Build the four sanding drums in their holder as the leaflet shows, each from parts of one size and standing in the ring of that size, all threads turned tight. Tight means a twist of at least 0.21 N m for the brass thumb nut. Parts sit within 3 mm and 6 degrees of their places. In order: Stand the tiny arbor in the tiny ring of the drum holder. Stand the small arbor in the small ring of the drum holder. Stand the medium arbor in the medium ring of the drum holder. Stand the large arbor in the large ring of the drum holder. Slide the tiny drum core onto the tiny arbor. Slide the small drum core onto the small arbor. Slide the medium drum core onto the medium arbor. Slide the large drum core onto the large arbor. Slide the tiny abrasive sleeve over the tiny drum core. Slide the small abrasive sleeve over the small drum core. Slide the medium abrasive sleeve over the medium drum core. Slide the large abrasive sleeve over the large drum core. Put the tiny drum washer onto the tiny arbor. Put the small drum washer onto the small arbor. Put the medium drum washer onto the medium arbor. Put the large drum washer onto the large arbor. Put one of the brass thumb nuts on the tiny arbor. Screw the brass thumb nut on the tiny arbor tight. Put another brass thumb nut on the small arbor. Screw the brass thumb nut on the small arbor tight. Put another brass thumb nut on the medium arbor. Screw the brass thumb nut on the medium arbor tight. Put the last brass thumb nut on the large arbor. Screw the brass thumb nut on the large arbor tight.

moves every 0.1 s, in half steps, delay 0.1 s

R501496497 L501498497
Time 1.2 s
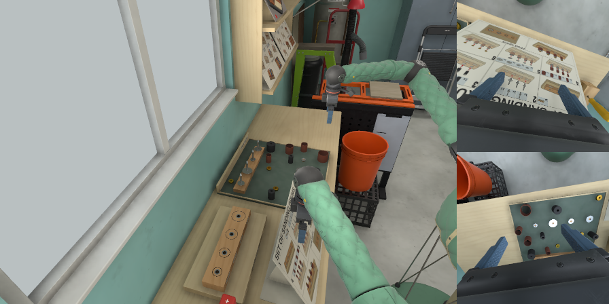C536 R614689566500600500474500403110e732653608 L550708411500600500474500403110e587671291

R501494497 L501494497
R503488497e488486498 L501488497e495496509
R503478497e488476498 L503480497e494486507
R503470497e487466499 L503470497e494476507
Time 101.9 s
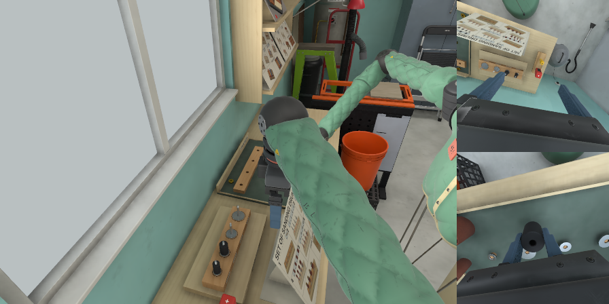C536 R594752535500600500469500405039e687633594 L519624360500600500474500403110e563601246

R418450446e403500492
R415454445
R417454444
R419456444
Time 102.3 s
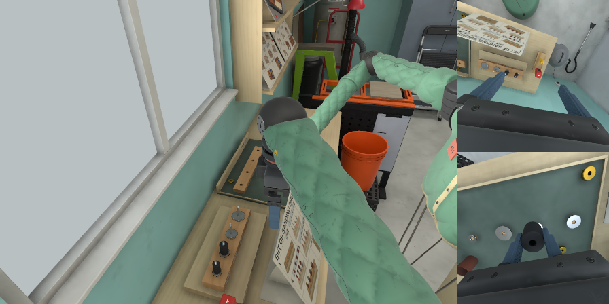C536 R575742524500600500469500405039e669633593 L519625360500600500474500403110e563601246

R416456443
R414456443e394498472
R414456443e394494467
R414458443e397494464
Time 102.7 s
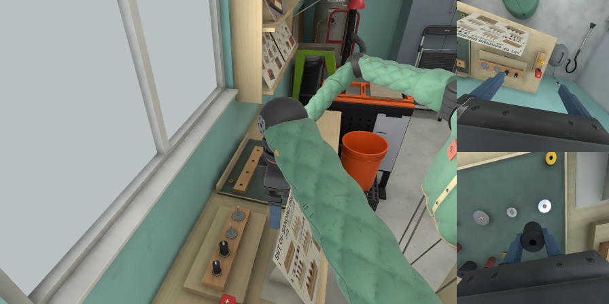C536 R556733512500600500469500405039e649632588 L519624360500600500474500403110e563601246

R415458441
R415460439
R418466437
R421470434
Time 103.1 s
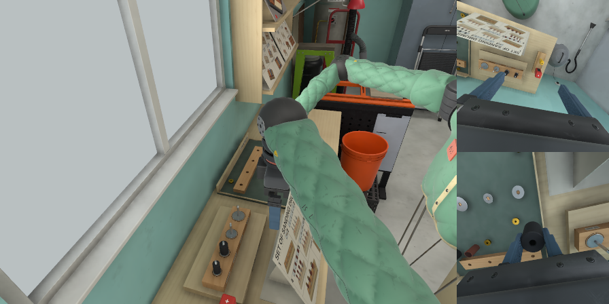C536 R539726500500600500469501405039e629631580 L519625360500600500474500403110e563601246

R424474431e402500440
R426476425e405500437
R429480422e407502431
R429484417
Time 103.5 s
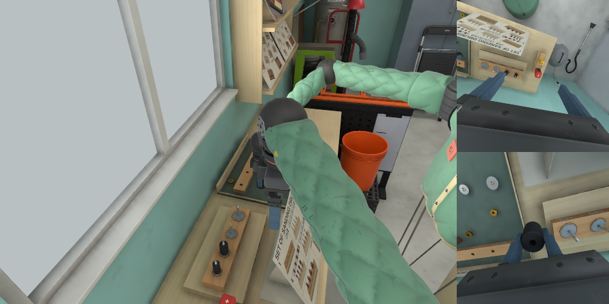C536 R519720483500600500469500405039e610630569 L519624360500600500474500403110e563601246

R434490418
R437496416
R437498416
R439498415
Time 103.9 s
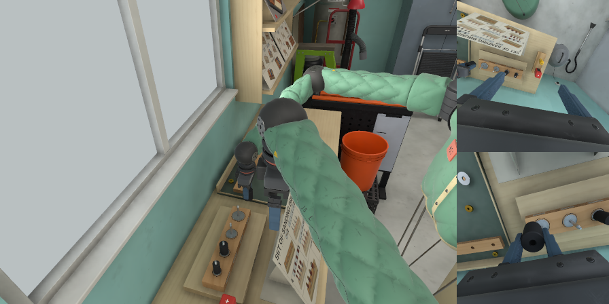C536 R504719463500600501469501405039e592631554 L519625360500600500474500403110e563601246

R443502420
R447506423
R455512437
R466516452e461518434
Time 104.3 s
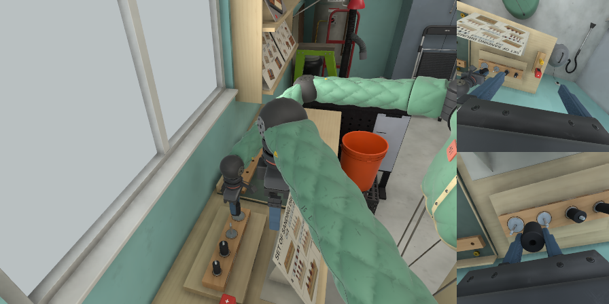C536 R491721446500600501469501405039e578634536 L519625360500600500474500403110e563600246

R478518470
R493514488
R500510496
hold
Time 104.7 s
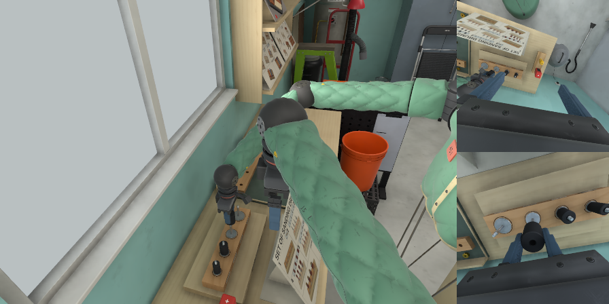C536 R486725440500600501469501405039e573636528 L519625360500600500474500403110e563600246

hold
hold
hold
hold
